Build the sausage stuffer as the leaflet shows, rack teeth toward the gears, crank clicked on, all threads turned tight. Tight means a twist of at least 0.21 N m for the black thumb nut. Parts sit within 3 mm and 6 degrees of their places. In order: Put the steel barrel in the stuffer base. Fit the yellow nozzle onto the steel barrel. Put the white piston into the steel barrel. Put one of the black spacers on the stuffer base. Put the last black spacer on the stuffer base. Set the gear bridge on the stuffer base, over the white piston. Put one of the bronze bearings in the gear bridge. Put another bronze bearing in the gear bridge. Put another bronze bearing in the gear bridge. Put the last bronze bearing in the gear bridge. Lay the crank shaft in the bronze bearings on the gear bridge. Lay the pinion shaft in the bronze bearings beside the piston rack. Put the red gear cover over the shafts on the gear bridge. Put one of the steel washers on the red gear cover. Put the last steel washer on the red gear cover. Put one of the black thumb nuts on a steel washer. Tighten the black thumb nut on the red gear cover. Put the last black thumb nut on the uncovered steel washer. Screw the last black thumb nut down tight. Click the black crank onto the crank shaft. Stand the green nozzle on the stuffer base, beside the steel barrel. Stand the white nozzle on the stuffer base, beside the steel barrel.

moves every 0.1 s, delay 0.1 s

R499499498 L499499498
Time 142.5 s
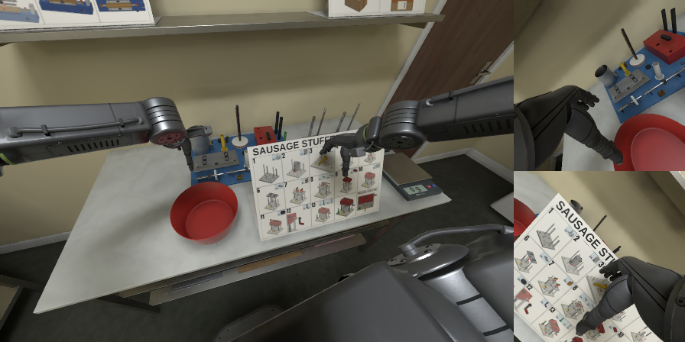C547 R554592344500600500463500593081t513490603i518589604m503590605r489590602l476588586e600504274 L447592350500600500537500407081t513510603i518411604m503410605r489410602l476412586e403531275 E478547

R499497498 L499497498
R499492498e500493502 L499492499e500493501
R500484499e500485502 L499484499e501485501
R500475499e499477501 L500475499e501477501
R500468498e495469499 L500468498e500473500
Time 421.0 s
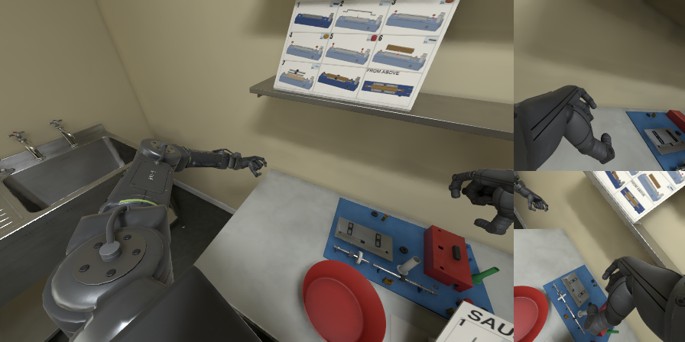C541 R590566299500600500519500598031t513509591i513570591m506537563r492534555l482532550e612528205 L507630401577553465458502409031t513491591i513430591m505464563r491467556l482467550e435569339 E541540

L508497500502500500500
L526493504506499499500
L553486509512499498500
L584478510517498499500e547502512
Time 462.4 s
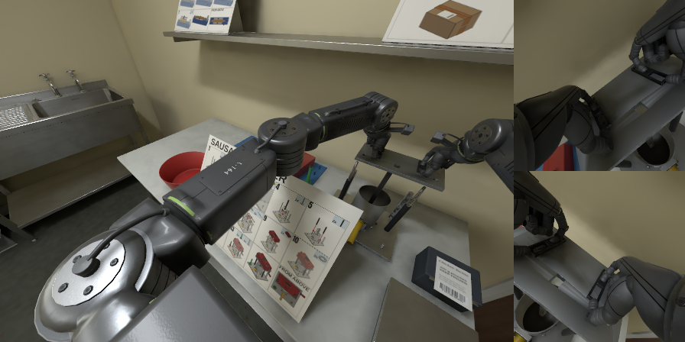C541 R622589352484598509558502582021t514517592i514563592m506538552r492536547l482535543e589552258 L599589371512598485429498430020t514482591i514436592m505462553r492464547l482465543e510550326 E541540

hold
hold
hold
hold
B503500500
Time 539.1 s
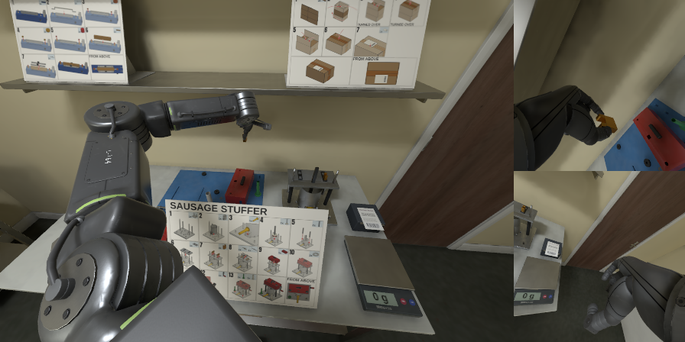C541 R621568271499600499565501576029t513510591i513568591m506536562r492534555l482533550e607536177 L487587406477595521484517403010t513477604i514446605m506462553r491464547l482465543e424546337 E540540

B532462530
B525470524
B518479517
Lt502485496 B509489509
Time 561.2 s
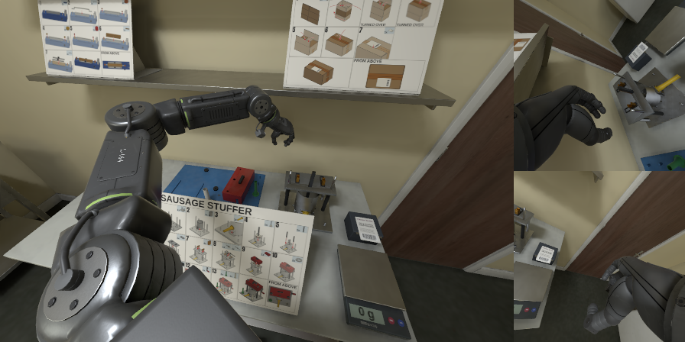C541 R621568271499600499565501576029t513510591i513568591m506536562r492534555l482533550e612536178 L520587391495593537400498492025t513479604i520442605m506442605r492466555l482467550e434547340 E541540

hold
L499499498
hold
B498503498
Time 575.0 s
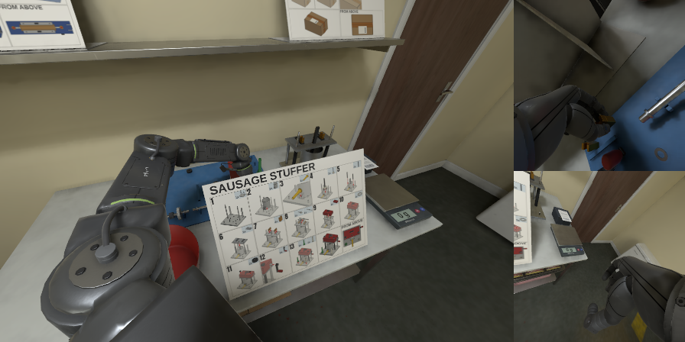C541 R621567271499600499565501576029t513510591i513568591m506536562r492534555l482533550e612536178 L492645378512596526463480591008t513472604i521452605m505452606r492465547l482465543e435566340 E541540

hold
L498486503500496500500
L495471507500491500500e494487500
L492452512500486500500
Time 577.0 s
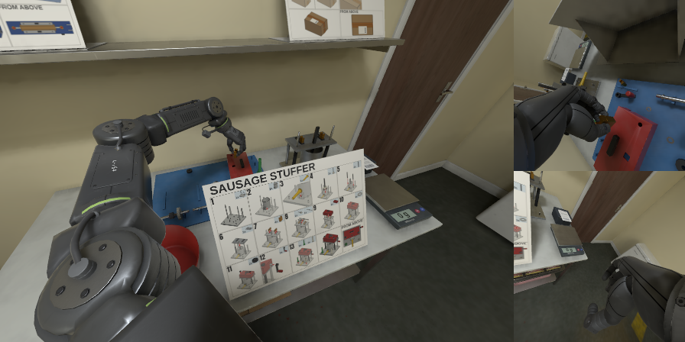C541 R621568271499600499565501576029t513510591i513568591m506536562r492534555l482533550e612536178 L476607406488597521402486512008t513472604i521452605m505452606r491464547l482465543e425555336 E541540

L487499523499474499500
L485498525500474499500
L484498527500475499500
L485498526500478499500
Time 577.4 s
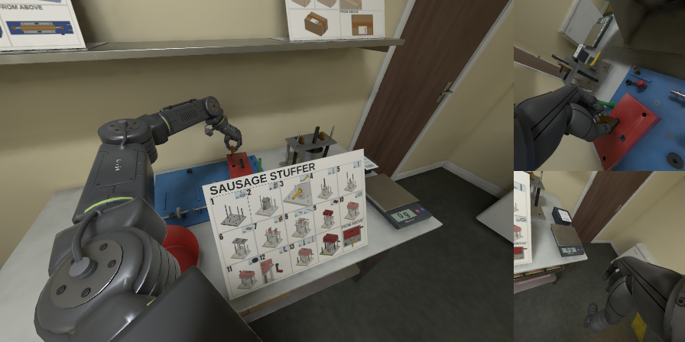C541 R621568271499600499565501576029t513510591i513568591m506536562r492534555l482533550e612536178 L472607413484598515402487483008t513472604i521452605m505452606r491464547l482465543e427555337 E541540

L487498522500481499500
L491499514
hold
hold
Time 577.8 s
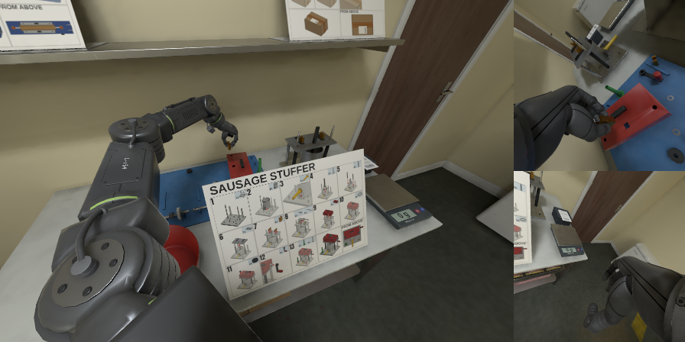C541 R621568271499600499565501576029t513510591i513568591m506536562r492534555l482533550e612536178 L468607420483598511407488464008t513472604i521452605m505452606r491464547l482465543e431555339 E541540

L500498499501499500500
hold
hold
hold
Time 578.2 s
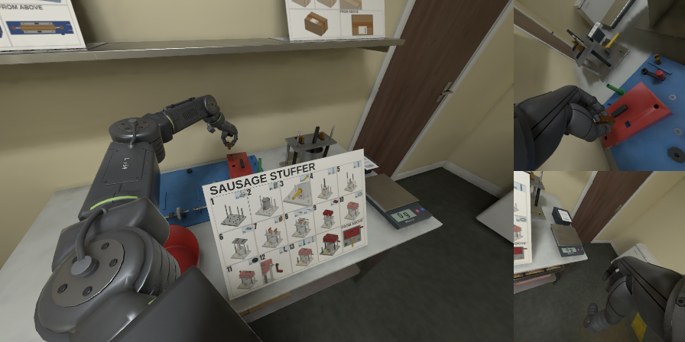C541 R621568271499600499565501576029t513510591i513568591m506536562r492534555l482533550e612536178 L468607421483598512408488463008t513472604i521452605m505452606r491464547l482465543e431555339 E541540

R500497498 L500496498e502494500
R500491498e500491501 L500490498e503488501
R500481498e500483501 L500481498e503481501
R500473498e500477502 L500472498e503476501
R500471498e500474502 L500470498e503474501
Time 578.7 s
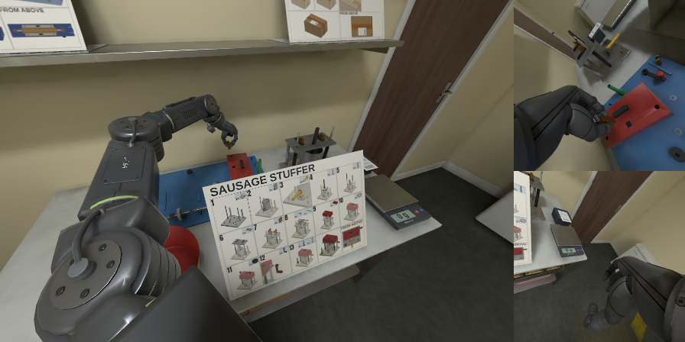C541 R621567270499600499565501576029t513510591i513568591m506536562r492534555l482533550e612535178 L468606421483598512408488463008t513472604i521452605m505452606r491464547l482465543e431554339 E541540

R500472499e501474502 L500470498e503474501
R500473499e501473502 L500472498e503474501
R500478499e501474501 L500477499e503475501
R500486498e501482500 L499485499t500487496i497508497m500507497e504482500
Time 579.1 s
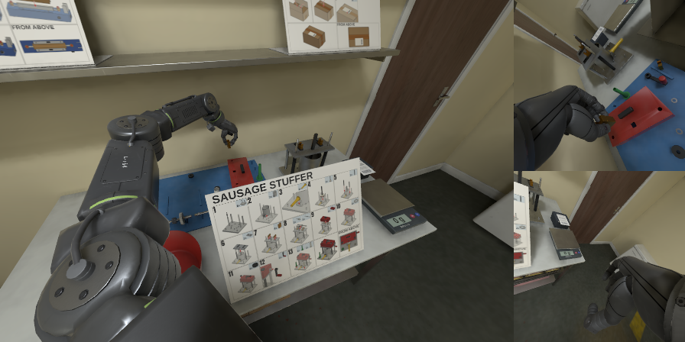C541 R621566271499600499565501576029t513510591i513568591m506536562r492534555l482533550e612535178 L468605421482598512408488463008t513472604i521452605m505452606r491464547l482465543e431554339 E541540

hold
L500497498
hold
hold
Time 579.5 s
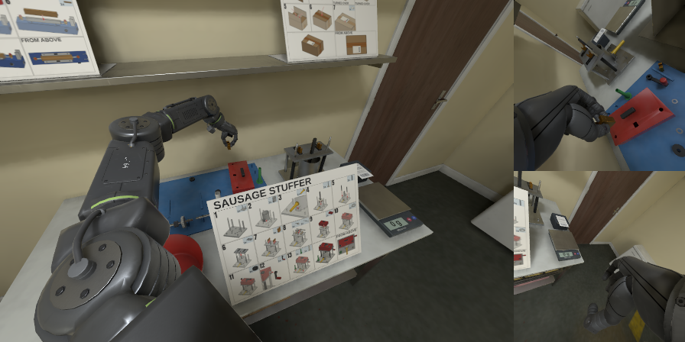C541 R621568270499600499565501576029t513510591i513568591m506536562r492534555l482533550e612536178 L467607421483598512408488463008t512472604i519452605m506452606r491464547l482465543e431554339 E541540

hold
hold
B504497500
B512493500
B521488499
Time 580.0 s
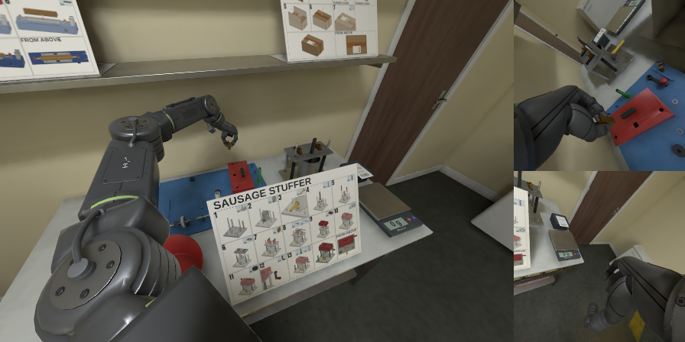C541 R621567270499600499565501576029t513510591i513568591m506536562r492534555l482533550e612536178 L468607421483598512408488463008t512472604i519452605m506452606r491464547l482465543e432554339 E541540

B529483499
B536478499
B543475499
B548472498
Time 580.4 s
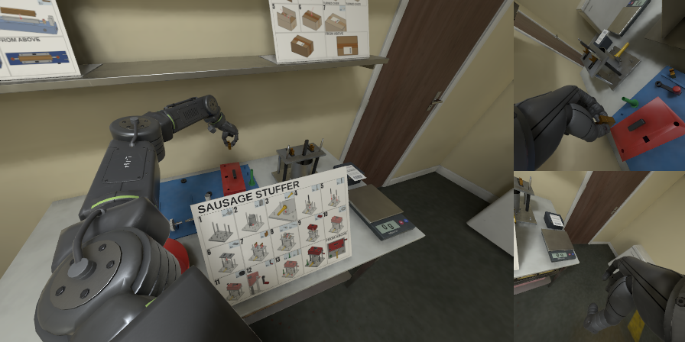C541 R622568271499600499565501576029t513510591i513568591m506536562r492534555l482533550e613536178 L468607421483598512408488463008t512472604i519452605m506452606r491464547l482465543e432554339 E541540

R499499499 B552469498
B554467498
B555467499
B555467498
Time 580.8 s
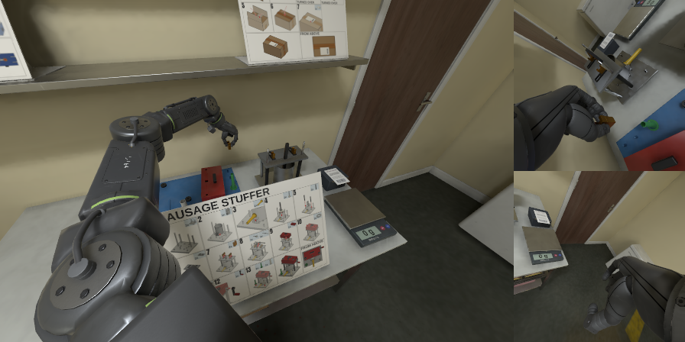C541 R621568271499600499565501576029t513510591i513568591m506536562r492534555l482533550e612536178 L468607421483598512408488463008t512472604i519452605m506452606r491464547l482465543e432554339 E541540

B554468498
B552469498
Lt502487496i500507498 B547472499
B541475499
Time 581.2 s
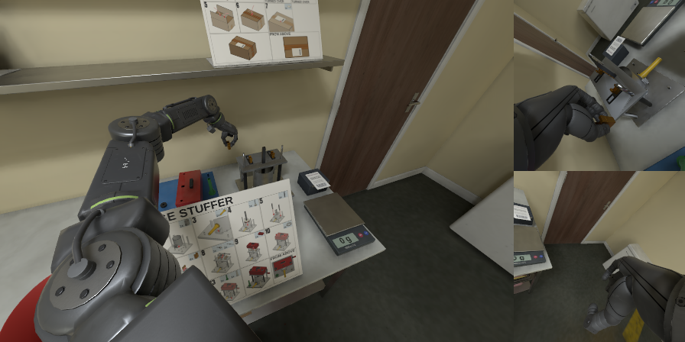C541 R621568270499600499565501576029t513510591i513568591m506536562r492534555l482533550e611536178 L467607421482598512408488463008t512472604i519452605m506452606r491464547l482465543e430554338 E540540

L497498497500500500500 B535479499
B528484499
L497499498 B520489499
B511493500
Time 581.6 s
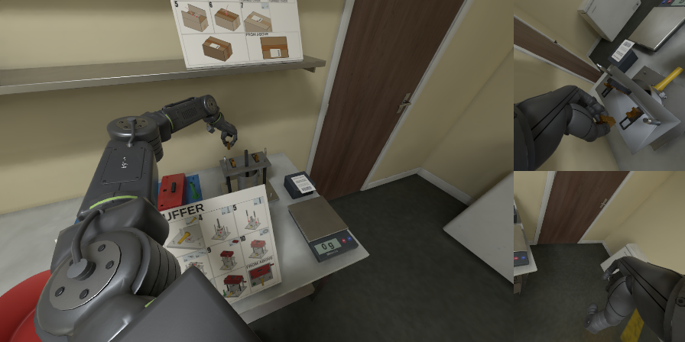C541 R621568270499600499565501576029t513510591i513568591m506536562r492534555l482533550e610536177 L467607420482598512408488463008t513472604i520452606m506452606r491464547l482465543e429554338 E540540

hold
hold
hold
hold
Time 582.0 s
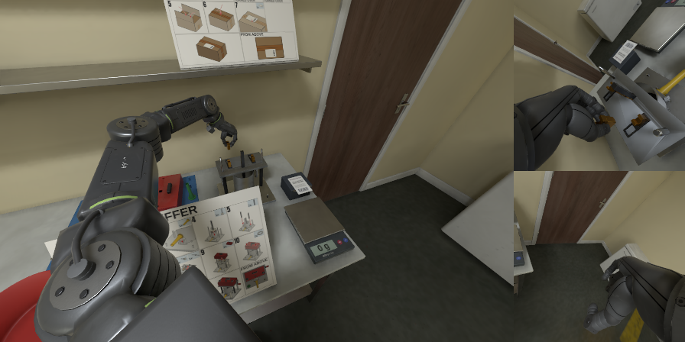C541 R621568270499600499565501576029t513510591i513568591m506536562r492534555l482533550e611536177 L467607420482598512408488463008t513472604i520452606m506452606r491464547l482465543e430554338 E540540

hold
hold
hold
hold
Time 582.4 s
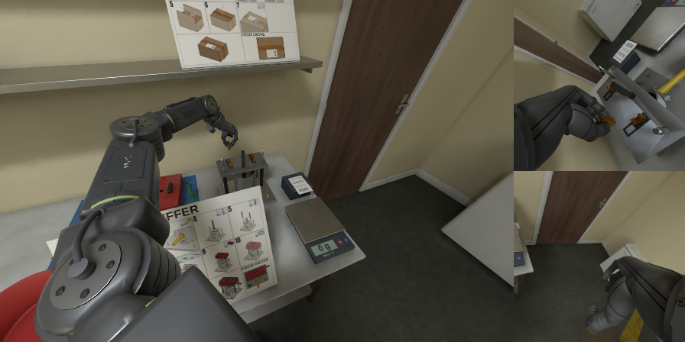C541 R621568271499600499565501576029t513510591i513568591m506536562r492534555l482533550e612536178 L467607421482598512408488463008t513472604i520452606m506452606r491464547l482465543e431554339 E541540

hold
hold
hold
hold
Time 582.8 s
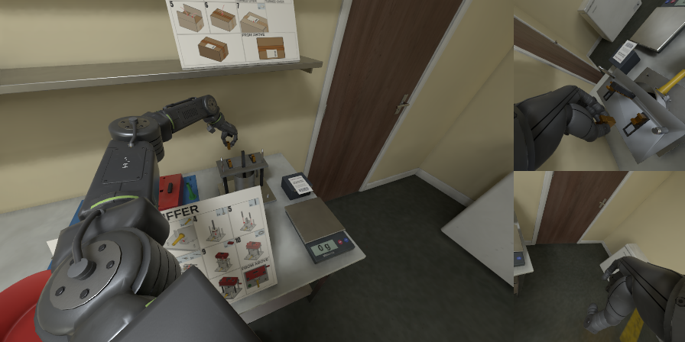C541 R621568271499600499565501576029t513510591i513568591m506536562r492534555l482533550e612536178 L467607421482598512408488463008t513472604i520452606m506452606r491464547l482465543e431554339 E541540

L497513498
L494527498
L492539499500499500500
L492541499
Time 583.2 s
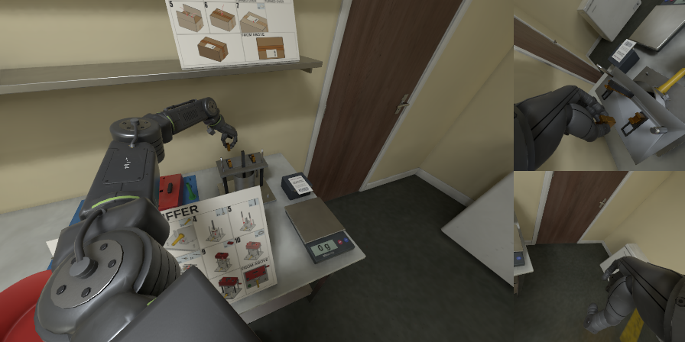C541 R621568271499600499565501576029t513510591i513568591m506536562r492534555l482533550e612536178 L467610421482598512408488463008t513472604i520452606m506452606r491464547l482465543e431556339 E541540

L494531499
hold
hold
hold
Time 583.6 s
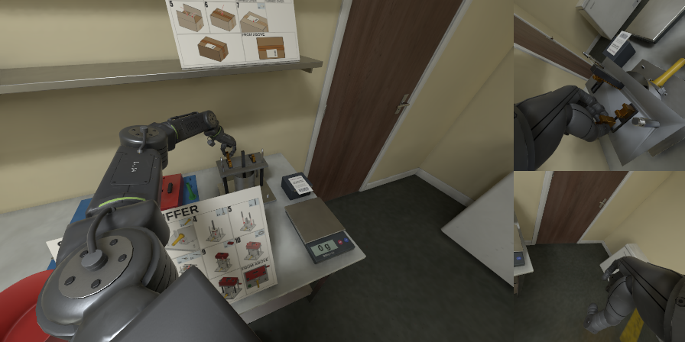C541 R621568271499600499565501576029t513510591i513568591m506536562r492534555l482533550e612536178 L465622421482598511408488463008t513472604i520452606m506452606r491464547l482465543e432560339 E541540

hold
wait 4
L501498498
hold
hold
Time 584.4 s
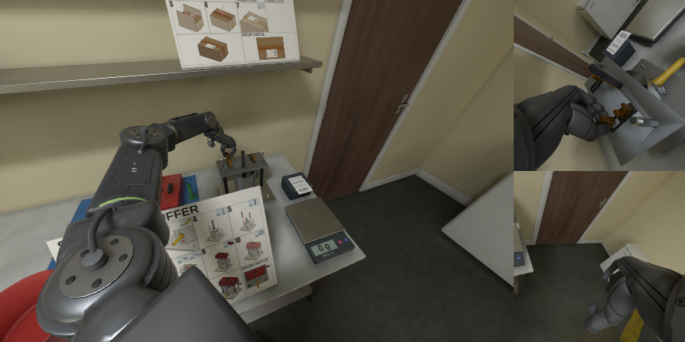C541 R621568271499600499565501576029t513510591i513568591m506536562r492534555l482533550e612536178 L465622421482598511408488462008t513472604i520452606m506452606r491464547l482465543e432560339 E541540

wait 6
L500500498500501503500
L502502498501501509500t503487496i498508497m499508496
L504504498503502514500
L505505499504502518500
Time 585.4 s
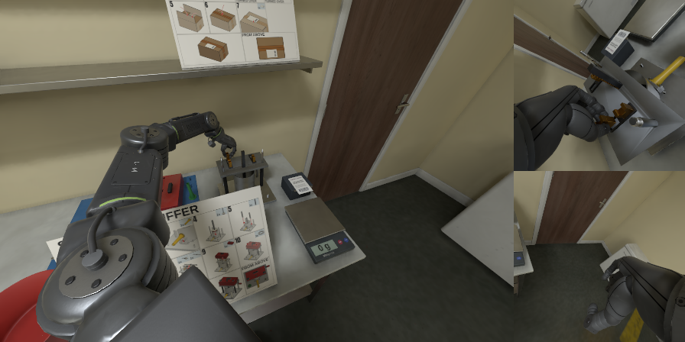C541 R621568271499600499565501576029t513510591i513568591m506536562r492534555l482533550e612536178 L465622421479597512408485463008t513472604i520452606m506452606r491464547l482465543e433560339 E541540

L504505499504502517500
L503504499
L501504499501501506500
L500503498
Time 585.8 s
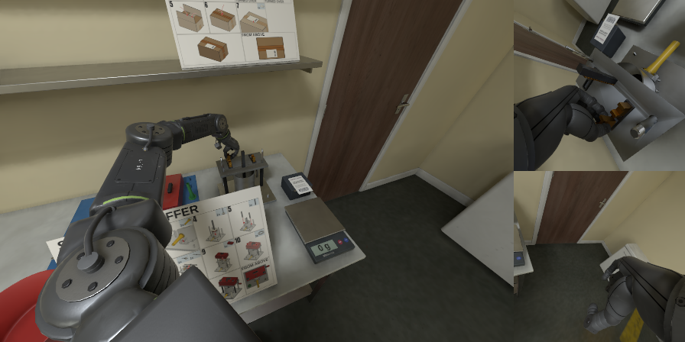C541 R621568271499600499565501576029t513510591i513568591m506536562r492534555l482533550e612536178 L466624421463591516412470464008t514473604i520452606m506453605r491464547l482465543e435559340 E541540

L500503498t501486496m499506497
L502502497
L503500496500500499500
L504499496500500498500
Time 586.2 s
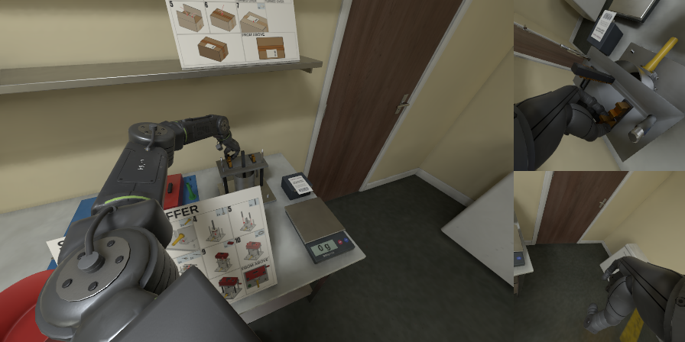C541 R621568271499600499565501576029t513510591i513568591m506536562r492534555l482533550e612536178 L466626421461591516412469464007t514472605i520452606m505453606r491464547l482465543e436559341 E541540

L502499496500499494500
L499500497499499489500
L496500498499499485500
L494501499499499483500
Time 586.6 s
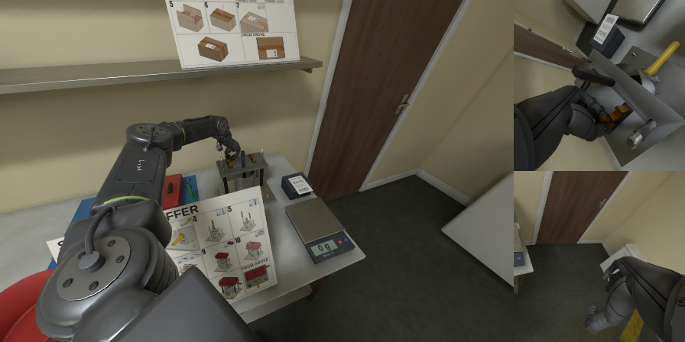C541 R621568271499600499565501576029t513510591i513568591m506536562r492534555l482533550e612536178 L467626420466593516411473464007t512473605i520453606m505453605r491464547l482465543e434560340 E541540

L494502500499499485500
L494502500500500489500
L496501500500500493500
L497501499
